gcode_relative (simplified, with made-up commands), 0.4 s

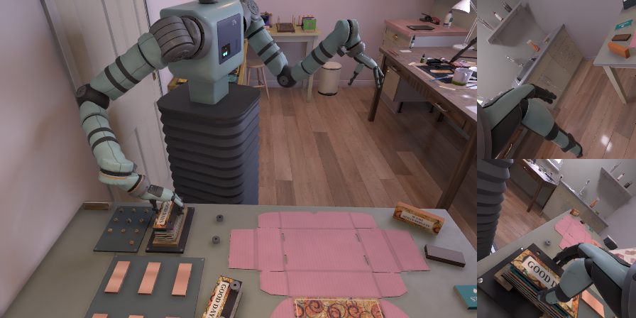R 67 -475 901, -2 12 -99, 94 35 2, 56, tips 13 4 105, 20 73 106, 5 72 105. L 524 183 1116, 0 0 -100, -100 0 0, 81, tips 13 10 103, 18 -89 104, 3 -90 105. Base. Camera 525 -971 1519, -34 75 -57, 92 40 -3

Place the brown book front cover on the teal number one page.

T1 G91 G1 X0.6 Y-0.7 Z-4.0 A0.0 B0.0 C0.0 S40.7
T2 G91 G1 X0.2 Y-0.1 Z0.1
